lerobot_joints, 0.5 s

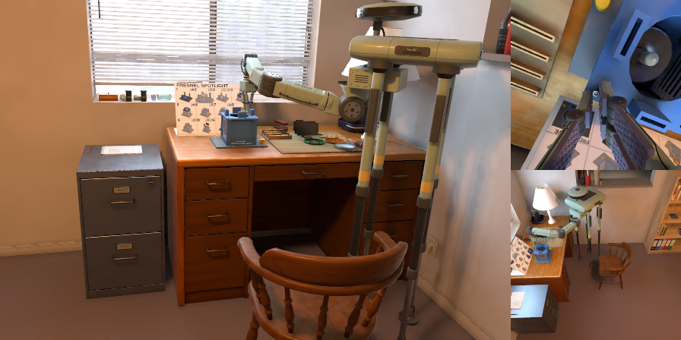R joints -22 101 82 74 81 101 151, 802 -163 165, 0 0 -100, 42 91 0, 8. Torso joints 604. Base. Camera -252 1900 576, 41 -86 -31, -89 -45 5
{"j1.pos": -22.2, "j2.pos": 101.3, "j3.pos": 81.8, "j4.pos": 74.3, "j5.pos": 81.1, "j6.pos": 100.8, "j7.pos": 151.3, "grip.pos": 6, "t1.pos": 603.6, "forward.pos": 0.0, "left.pos": 0.0, "turn_left.pos": 0.0}

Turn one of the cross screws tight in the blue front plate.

{"j1.pos": -22.1, "j2.pos": 101.1, "j3.pos": 81.4, "j4.pos": 74.5, "j5.pos": 81.5, "j6.pos": 101.1, "j7.pos": 165.3, "grip.pos": 15, "t1.pos": 603.1, "forward.pos": 0.0, "left.pos": 0.0, "turn_left.pos": 0.0}
